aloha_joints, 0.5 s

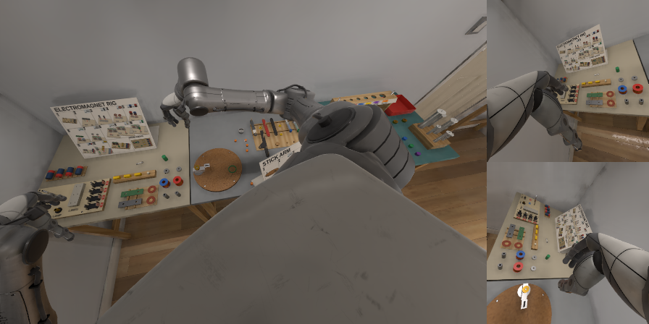R joints 35 49 -39 126 42 -79 38, 593 -181 363, 0 0 -100, 89 45 0, 35, tips 14 25 134, 25 77 136, 7 76 135, -11 43 71. L joints 20 30 -20 144 19 -115 43, 497 234 393, 0 0 -100, -100 0 0, 104, tips 9 10 133, 25 -112 135, 6 -113 135, -11 -113 131. Torso joints 938. Base. Head -44 60. Camera 101 -47 840, 36 -35 -87, -70 -72 0
[0.343, 0.517, -0.357, 2.508, 0.329, -2.008, 0.754, 1.00, 0.009, 0.010, 0.133, 0.025, -0.112, 0.135, 0.006, -0.113, 0.135, -0.011, -0.113, 0.131, 0.610, 0.852, -0.676, 2.199, 0.727, -1.379, 0.665, 0.34, 0.014, 0.025, 0.134, 0.025, 0.077, 0.136, 0.007, 0.076, 0.135, -0.011, 0.043, 0.071, 0.938, 0.000, 0.000, 0.000, -0.768, 1.047]

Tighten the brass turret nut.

[0.343, 0.516, -0.359, 2.511, 0.328, -2.010, 0.756, 1.00, 0.009, 0.010, 0.133, 0.025, -0.112, 0.135, 0.006, -0.113, 0.135, -0.011, -0.113, 0.131, 0.609, 0.854, -0.675, 2.201, 0.728, -1.379, 0.665, 0.34, 0.015, 0.025, 0.134, 0.025, 0.077, 0.136, 0.007, 0.077, 0.135, -0.011, 0.043, 0.071, 0.938, 0.093, 0.119, -0.291, -0.767, 1.047]
